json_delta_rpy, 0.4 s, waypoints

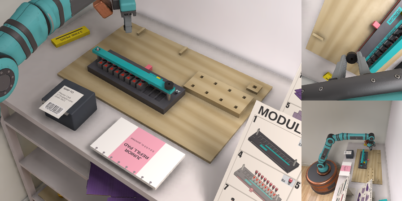R 901 8 955, 0 0 -100, -74 -68 0, 26. Camera -61 -721 1820, 59 39 -71, 55 -84 -1

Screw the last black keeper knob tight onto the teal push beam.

{"arm": {"position": {"x": -88.4, "y": 43.7, "z": 0.0}, "rotation": {"roll": 0.1, "pitch": 0.2, "yaw": 32.1}, "grip": 0.17}}
